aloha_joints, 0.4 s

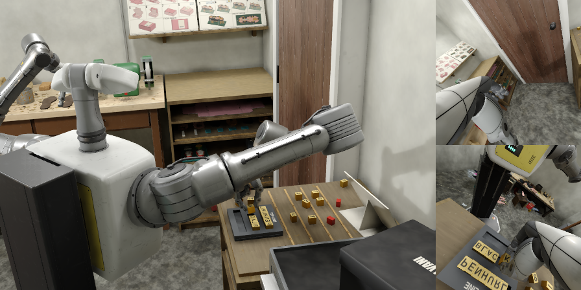R joints 95 55 -106 101 -48 60 86, 492 -117 75, 12 -12 -99, -72 67 -17, 7, tips 16 34 134, 17 66 135, 7 48 68, -11 46 60. L joints -16 82 64 124 95 -100 25, 381 558 338, 0 0 -100, -100 0 0, 104, tips 9 10 133, 25 -112 135, 6 -113 135, -11 -113 131. Torso joints 685. Camera -527 -881 823, 70 60 -39, 64 -77 -5
[-0.280, 1.435, 1.116, 2.167, 1.666, -1.754, 0.437, 1.00, 0.009, 0.010, 0.133, 0.025, -0.112, 0.135, 0.006, -0.113, 0.135, -0.011, -0.113, 0.131, 1.662, 0.968, -1.854, 1.754, -0.838, 1.049, 1.497, 0.07, 0.016, 0.034, 0.134, 0.017, 0.066, 0.135, 0.007, 0.048, 0.068, -0.011, 0.046, 0.060, 0.685]

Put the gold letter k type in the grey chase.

[-0.281, 1.434, 1.115, 2.168, 1.666, -1.753, 0.437, 1.00, 0.009, 0.010, 0.133, 0.025, -0.112, 0.135, 0.006, -0.113, 0.135, -0.011, -0.113, 0.131, 1.649, 0.963, -1.883, 1.760, -0.848, 1.004, 1.487, 0.00, 0.017, 0.053, 0.127, 0.020, 0.047, 0.128, 0.007, 0.048, 0.068, -0.011, 0.046, 0.060, 0.685]
